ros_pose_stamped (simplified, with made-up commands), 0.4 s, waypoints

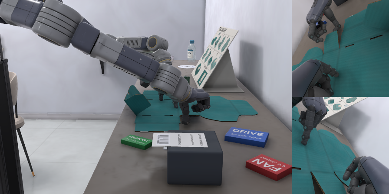R 660 -155 16, 19 28 -94, 52 78 34, 29, tips 16 16 107, 16 77 108, 6 43 74, -10 40 66, -21 39 60. L 577 31 14, 1 0 -100, -51 86 -1, 69, tips 15 12 122, 15 -102 125, 6 -43 74, -10 -40 66, -22 -39 60. Base. Camera 591 -1119 342, -8 96 -26, 100 8 -1
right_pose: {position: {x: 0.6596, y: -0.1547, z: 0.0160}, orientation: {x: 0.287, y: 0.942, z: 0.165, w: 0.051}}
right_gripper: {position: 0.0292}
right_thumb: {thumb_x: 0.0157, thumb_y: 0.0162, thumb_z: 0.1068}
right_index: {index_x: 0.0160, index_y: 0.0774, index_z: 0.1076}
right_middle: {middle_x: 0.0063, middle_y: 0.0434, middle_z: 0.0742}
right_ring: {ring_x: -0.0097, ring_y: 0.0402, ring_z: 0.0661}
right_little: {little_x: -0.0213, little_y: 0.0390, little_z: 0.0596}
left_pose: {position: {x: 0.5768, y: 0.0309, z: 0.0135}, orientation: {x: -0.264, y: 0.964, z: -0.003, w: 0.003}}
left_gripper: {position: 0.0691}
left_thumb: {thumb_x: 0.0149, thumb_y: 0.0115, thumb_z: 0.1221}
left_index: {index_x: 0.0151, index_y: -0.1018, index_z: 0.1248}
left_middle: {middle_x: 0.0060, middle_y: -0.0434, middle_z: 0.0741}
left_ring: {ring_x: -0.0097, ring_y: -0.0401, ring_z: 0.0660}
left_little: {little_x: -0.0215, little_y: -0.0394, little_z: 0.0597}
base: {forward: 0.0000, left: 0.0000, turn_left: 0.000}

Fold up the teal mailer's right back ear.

right_pose: {position: {x: 0.6620, y: -0.1178, z: 0.0300}, orientation: {x: 0.287, y: 0.943, z: 0.162, w: 0.050}}
right_gripper: {position: 0.0291}
right_thumb: {thumb_x: 0.0156, thumb_y: 0.0161, thumb_z: 0.1068}
right_index: {index_x: 0.0158, index_y: 0.0776, index_z: 0.1078}
right_middle: {middle_x: 0.0063, middle_y: 0.0435, middle_z: 0.0741}
right_ring: {ring_x: -0.0097, ring_y: 0.0395, ring_z: 0.0660}
left_pose: {position: {x: 0.5741, y: 0.0337, z: -0.0026}, orientation: {x: -0.258, y: 0.966, z: 0.013, w: -0.004}}
left_gripper: {position: 0.0550}
left_thumb: {thumb_x: 0.0118, thumb_y: 0.0072, thumb_z: 0.1227}
left_index: {index_x: 0.0174, index_y: -0.0916, index_z: 0.1270}
left_middle: {middle_x: 0.0060, middle_y: -0.0431, middle_z: 0.0746}
left_ring: {ring_x: -0.0098, ring_y: -0.0401, ring_z: 0.0659}
left_little: {little_x: -0.0207, little_y: -0.0387, little_z: 0.0603}
base: {forward: 0.0001, left: -0.0001, turn_left: 0.000}
